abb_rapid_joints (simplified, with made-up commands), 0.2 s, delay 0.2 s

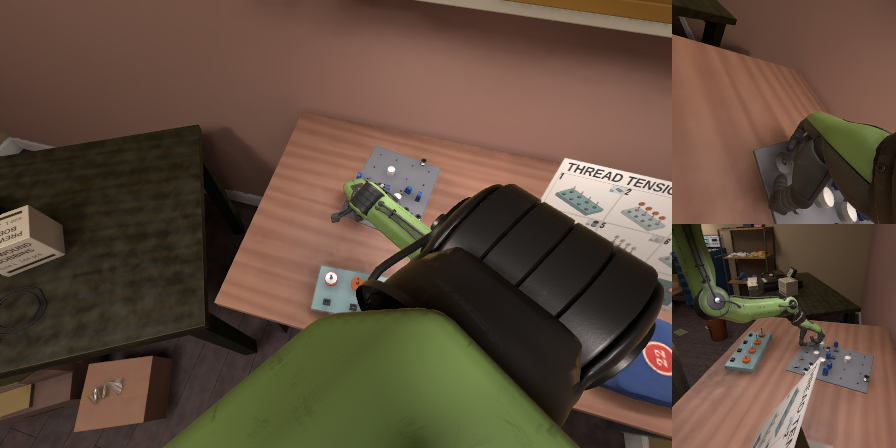R joints -8 25 87 -50 34, 423 -383 9, -5 -9 -99, 90 -43 0, 24, tips 16 20 107, 17 74 107, 6 44 74, -10 40 66. Torso joints 849. Base. Head -40 62. Camera 99 -42 785, 36 -30 -88, -64 -77 0
MoveAbsJ [-7.6,25.0,86.7,-49.6,33.6], v10, fine, tool0;
g_MoveTo 23.8;
Set_thumb [16.4,19.8,106.8];
Set_index [16.8,73.7,107.3];
Set_middle [6.2,43.5,74.0];
Set_ring [-9.9,40.0,65.7];
Set_torso [849.1];
Set_base [0.0,0.0,0.0];
Set_head [-40.0,62.0];

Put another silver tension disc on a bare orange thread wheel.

MoveAbsJ [-7.6,25.0,86.8,-49.6,33.7], v10, fine, tool0;
g_MoveTo 14.0;
Set_thumb [17.4,25.8,105.8];
Set_index [17.9,65.0,107.4];
Set_middle [6.2,43.2,74.2];
Set_ring [-9.9,40.0,65.8];
Set_head [-39.9,62.0];
